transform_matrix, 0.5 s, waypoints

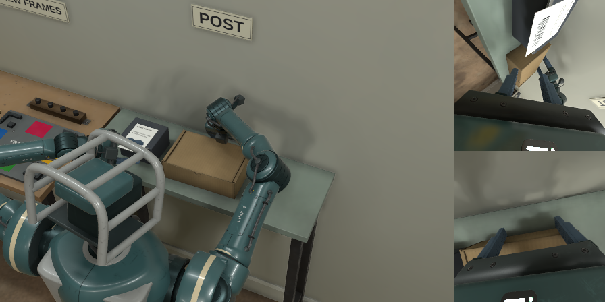R 640 -46 64, 42 1 -91, -1 -100 -2, 100. L 452 173 110, 62 -64 -45, 57 -3 82, 46. Base. Camera -533 -489 1266, 66 26 -71, 36 -93 0
right matrix: 0.910 -0.010 0.415 0.640 -0.017 -1.000 0.013 -0.046 0.415 -0.019 -0.910 0.064; gripper: 0.100
left matrix: 0.537 0.569 0.623 0.452 0.770 -0.029 -0.638 0.173 -0.345 0.822 -0.453 0.110; gripper: 0.046
base: 0.000 0.000 0.000

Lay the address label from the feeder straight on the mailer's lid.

left matrix: 0.610 0.473 0.636 0.461 0.730 -0.023 -0.683 0.227 -0.309 0.881 -0.359 0.100
